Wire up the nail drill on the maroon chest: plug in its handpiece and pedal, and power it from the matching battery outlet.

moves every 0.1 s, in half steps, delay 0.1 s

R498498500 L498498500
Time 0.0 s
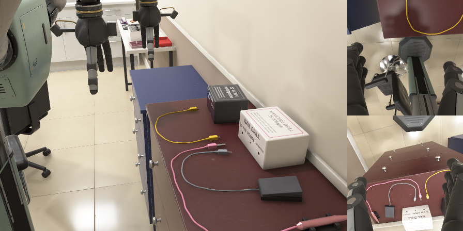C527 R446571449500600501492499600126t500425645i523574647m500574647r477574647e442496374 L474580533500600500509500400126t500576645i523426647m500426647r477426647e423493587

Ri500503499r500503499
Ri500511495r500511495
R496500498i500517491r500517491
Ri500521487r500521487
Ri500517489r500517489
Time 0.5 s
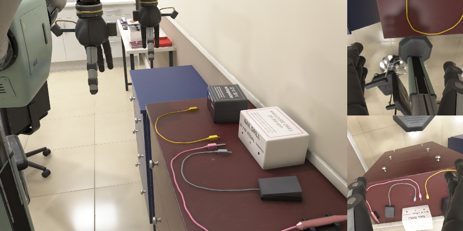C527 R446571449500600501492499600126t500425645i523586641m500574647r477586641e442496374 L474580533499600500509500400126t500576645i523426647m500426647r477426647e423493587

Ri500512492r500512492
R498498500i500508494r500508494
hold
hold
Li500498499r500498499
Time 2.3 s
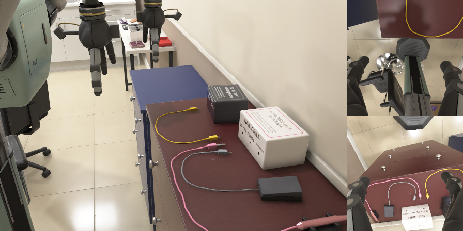C527 R449574450502600501491499600118t500431645i523603629m500566647r477603629e442495375 L477581530497600499518500402118t500569645i523398629m500434647r477398629e427493583

R538532512503498490500t500508499m500490499e506494517 L560512461497458512500t500492500m500511500
R542534515503498490500t500506499m500489499e520506518 L565514456495454513500t500494500m500511500
R544538517503498490500t500506500m500489500 L571514453493450513500t500494500m500511500
R548540516503498488500t500507500m500489500 L575516453491448511500t500494499m500511500
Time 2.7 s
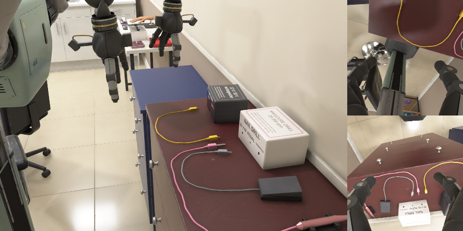C527 R458580453508600502490499599095t500441645i523603629m500554646r477603629e444494379 L491584521488599495547501412095t500559646i523398629m500446647r477398629e440496571

R550540516503496488500t500508500m500489500 L577516451489448511500t500493499m500511500
R552542518503496488500t500508500m500488500 L580516448487446510500t500492499m500512500
R552544518503498488500t500509500m500488500 L580516446487446508500t500491500m500512500
R555544520504498485500t500509500m500488500e529524523 L582518444485444508500t500491500m500512500
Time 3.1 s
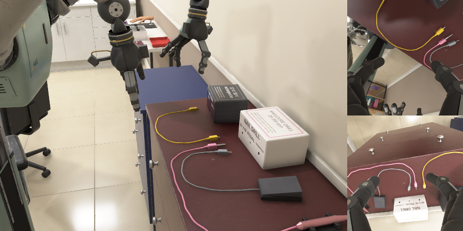C527 R470590457516599504488498599075t500448645i523603629m500541646r477603629e451498383 L508588510482597481578502437075t500552645i523398629m500459647r477398629e452505559

R555544520504496485500t500509500m500488500 L584518444485444508500t500491500m500512500
R554544518502496486500t500509500m500488500 L582518446484446504500t500491500m500512500
R555546520503498488500t500508500m500495500 L584518444484446502500t500491500m500512500
R555546520505498487500t500510500m500495500 L584518444482444500500t500490500m500512500
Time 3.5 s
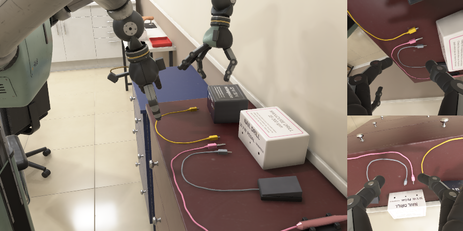C527 R483600461526596506485497599051t500458645i523603629m500527647r477603629e457504388 L526592497487593465596503473052t500543645i523398629m500473647r477398629e461518546

R555544520504496485500t500511500 L580516446482446498500t500489500m500506500
R553542520504496485500t500512499 L578514446481446496500t500488500m500505500
R551542518503498488500t500503500 L576514447481446496500t500488500
R551542518503498488500t500510497i500498501m500484495r500498501 L574514447483446494500t500487500
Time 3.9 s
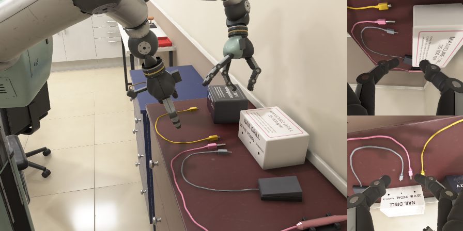C527 R496610465534593510483496598036t500468645i523603629m500522647r477603629e463512392 L545597485503587451599504514031t500532645i523398629m500483647r477398629e465530535

R551540518505496487500t500502500i500500499m500500501r500500499 L572514447483446492500t500493499m500502499
R546536517505496489500t500505500i500501499m500503501r500501499 L565514452485450490500t500490497i500501501m500516494r500501501e498538468
R542534515503498490500t500504500i500501499m500499500r500501499 L561512456487452490500t500498500i500500501m500500499r500500501e500530480
R536532516503498490500t500503500i500501500m500504500r500501500 L554508461489456489500t500496501m500497501e499526476
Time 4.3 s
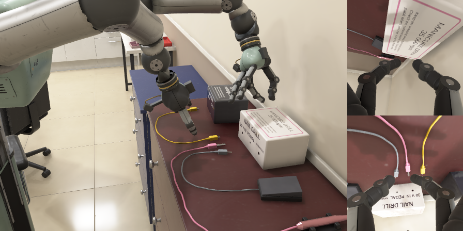C527 R508619469542590512481495598027t500474644i523602629m500518646r477602629e468520395 L561601473526581447586505551015t500521644i523398629m500488646r477398629e465540525

R532528514503498492500 L546506464489462489500t500493498i500502502m500506497r500502502e496526464
R527522509501498494500 L539506471491468491500t500484493i500506505m500522489r500506505e493526457
R521518508501500494500 L529504474495474491500t500499500i500500499m500496501r500500499e491524455
R513510507502500496500 L516500484497484492500i500498498r500498498e492518469
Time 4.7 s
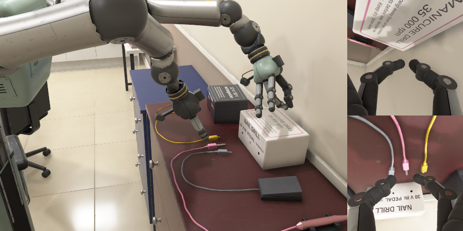C527 R516625472547587514479495598027t500476644i523603629m500521646r477603629e470525398 L574604466545575452568506573000t500513643i523400631m500497642r477400631e465545518

hold
L495496505500498498500
hold
hold
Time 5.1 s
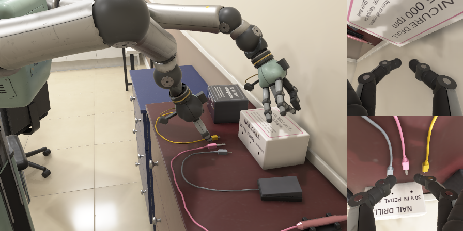C527 R518627472548586515479495598028t500476644i523603629m500522646r477603629e471526399 L577604463551573455562505578012t500516644i523398629m500486646r477398629e464546514

hold
hold
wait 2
R494496503
hold
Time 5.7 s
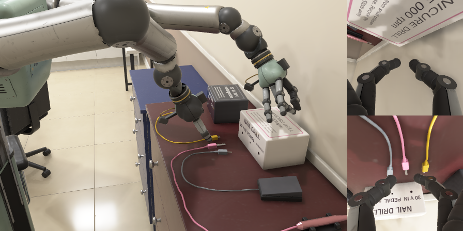C527 R518627472548586515479495598028t500476644i523603629m500522646r477603629e471526399 L577604463551573455562505578013t500516644i523398629m500485646r477398629e464546514

hold
R498502502t500499500
R509516505502498500500t500502500m500498500
R515532508t500507498i500499501m500489497r500499501
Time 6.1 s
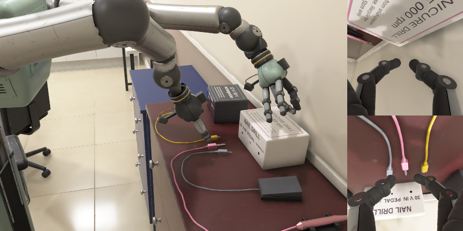C527 R518627473548586515479495598028t500476644i523603629m500522646r477603629e471526399 L577604463551573455562505578013t500516644i523398629m500485646r477398629e464546514

R513538509t500500501i500500499m500500501r500500499
R505538505502500498500t500502500i500499500m500496499r500499500
R500528504t500512496i500498502m500482493r500498502
R498520500t500500501i500504497m500501501r500504497
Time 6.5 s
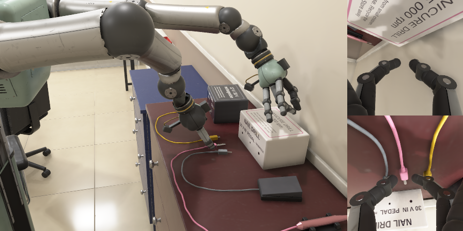C527 R521636474548586516479494597020t500479644i523599632m500517646r477599632e472532400 L577604463551573455562505578013t500516644i523398629m500485646r477398629e464546514

R496510500t500498501i500504496m500506502r500504496
Rt500495502m500511504
Rt500495502
Rt500494502i500504496m500502500r500504496
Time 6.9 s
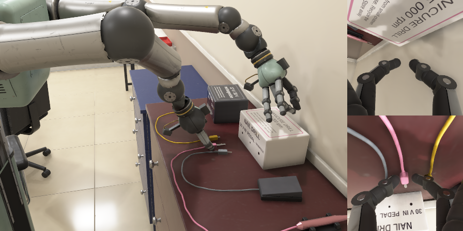C527 R521637474549585517478493597019t500482644i523600632m500519647r477600632e473534400 L577604463551573455562505578013t500516644i523398629m500485646r477398629e464546514

Rt500498502i500503497m500497500r500503497
Rt500502501m500494499
Rt500503501m500495500 L490500503e503500512
Rt500503501m500495500 L490502503e504498518
Rt500503501i500504496m500495500r500504496 L491504505e504500516
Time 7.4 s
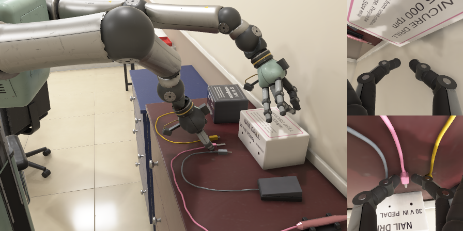C527 R521637474549585516478494597015t500484644i523598633m500516646r477598633e473534400 L577604463551573455563505578013t500516644i523398629m500485646r477398629e464546515

Rt500504501m500495500 L491504505e501504506
Rt500505498m500490496 L491504505e500506502
Rt500519491i500502499m500471484r500501499 L493504507e500506502
R498504504t500530481i500498501m500457468r500498501 L493506505
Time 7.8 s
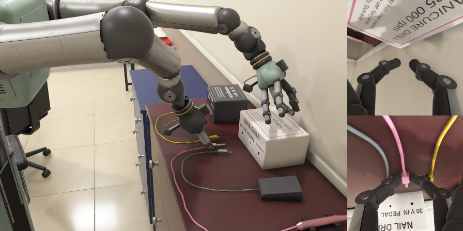C527 R521637473549585516479494598011t500485645i523598633m500513647r477598633e473534400 L576605463551573455562505578013t500516644i523398629m500485646r477398629e465546518

R497494504t500533478i500495504m500454463r500496503 L491504505
R497482504t500533479i500494505m500454464r500495503 L491504505
R498468502t500530482i500493505m500456467r500497502e496478498 L491504505
R498462498t500524487i500493505m500462475r500497502 L488504503
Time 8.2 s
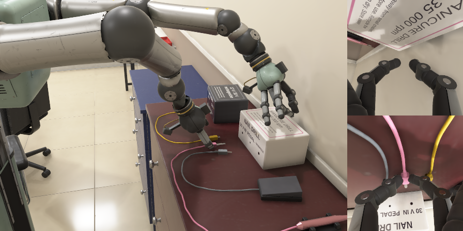C527 R521636474549586516478494597006t500488643i523595636m500512646r477591639e473534400 L576607464551573455562505578013t500516644i523398629m500485646r477398629e465546520

R506460483t500519491i500493505m500469482r500498501 L488502503
R520464465500498500500t500514494m500476488 L491504505
R534472448i500501500r500502499 L490506503
R544484430 L492504503
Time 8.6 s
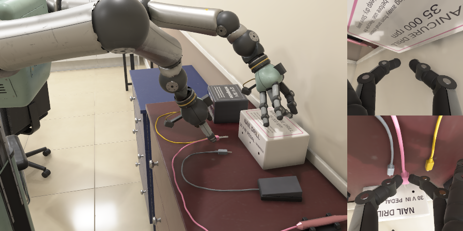C527 R523628470549586517478493597007t500487644i523586642m500512646r477583643e470528396 L576608464551573455562505578013t500516644i523398629m500485646r477398629e465546522

R548500426500498500500e484506452 L492502503
R546518426e487516457 L492502503
R534522444500498498500i500502498r500502498 L490502503
R523518459
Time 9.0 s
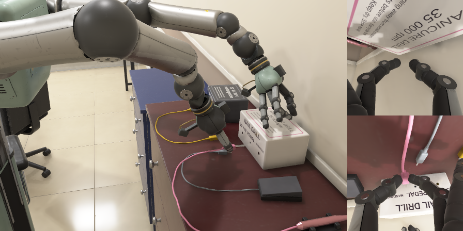C527 R533628455548586518477493597008t500487644i523586642m500512646r477587641e467529384 L576609464551573455562505578013t500516644i523398629m500485646r477398629e466546523

R512508480e499520488
L493498507
hold
hold
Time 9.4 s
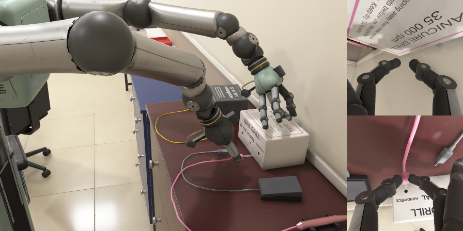C527 R537631449549585518476494597008t500487644i523584643m500512646r477584643e465533380 L575609464551573455562505578013t500516644i523398629m500485646r477398629e466546524

hold
hold
Ri500508495r500508495
hold
Ri500508495r500508495
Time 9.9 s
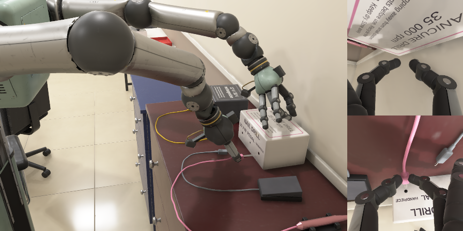C527 R537631449549585518476494597008t500487644i523586642m500512646r477586642e466533380 L575609464551573455563505578013t500516644i523398629m500485646r477398629e466546524

Ri500508494r500508494
Ri500508494r500508494
Ri500508494r500508494
Ri500507494r500507494
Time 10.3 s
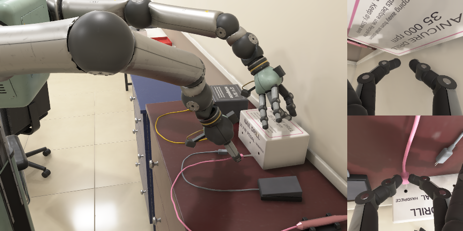C527 R537631449549585518476494597008t500487644i523594636m500512646r477594636e466532380 L575609464551573455563505578013t500516644i523398629m500485646r477398629e466546524

hold
hold
R502496502 L494500503498500500500
R508494503 L494504503
R511494505500500498500 L494506503
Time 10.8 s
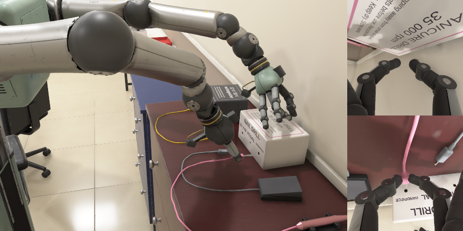C527 R538630449549585518476494597008t500487644i523596635m500512646r477596635e466532381 L576610464551573454562505578013t500516644i523398629m500485646r477398629e466547523

R510494503 L494506503
R508496503 L492504503
R507496505 L492504503
R507498505 L493506505
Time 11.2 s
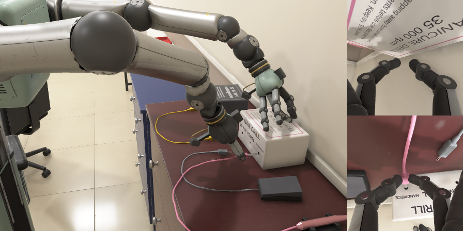C527 R540630449550585518476494597008t500487644i523596635m500512646r477596635e466533382 L576611464551573454563506578013t500516644i523398629m500485646r477398629e465548521

R509498505 L490508503
R509498505 L492510503
R509498505 L493514505
R511498505 L490514503
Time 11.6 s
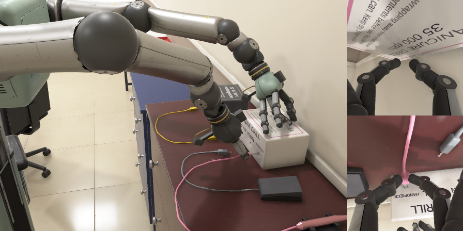C527 R543630450550585518476494597008t500487644i523596635m500512646r477596635e467533383 L576614464551573454562506578013t500516644i523398629m500485646r477398629e465550520

R515498506 L490514503
R517496506 L490512503t500501501
R521496508 L490514503500500502500e496514484
R527500507 Lt500501501e500506496
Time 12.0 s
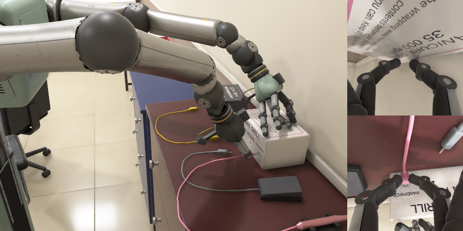C527 R545629450550585518476494597008t500487644i523596635m500512646r477596635e468534385 L576615464552572454562505578013t500516644i523398629m500485646r477398629e465551520

R525500507 L488516503
R529498509502500498500 L486516502
R533498510 L488516503
R523502507 L488516503
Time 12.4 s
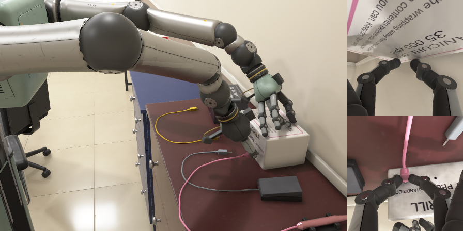C527 R549629451549585518476493597008t500487644i523596635m500512646r477596635e469535388 L575615464552572454563504578015t500518645i523398629m500485646r477398629e465550521

R517498506 L486516504
R517498506i500507494r500507494 L486516504
hold
Ri500507494r500507493 Lt500497499
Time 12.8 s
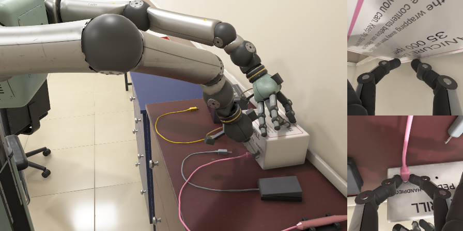C527 R550630451549585519475493597008t500487644i523598633m500512646r477598633e469535388 L575615463552572454563504578017t500519646i523398629m500485646r477398629e466550523

Rr500506494
Rr500505495 Lt500496499
R509498505t500511496m500481492r500504496
R502498504t500504499i500499500m500493498r500501499 L490518503t500496499
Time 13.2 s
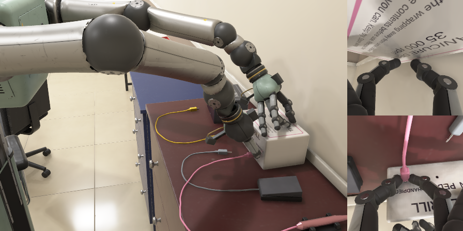C527 R550630451549585519475494596008t500487644i523604628m500512646r477602629e470535389 L575615464552572454563504578015t500518645i523398629m500485646r477398629e466550523

R496498502t500499500i500499501m500499500r500499500
R494498503m500501500 L488520501
R492500501t500500499r500501499 L488518499
R482500498t500500499m500501499e498492498 L486510500
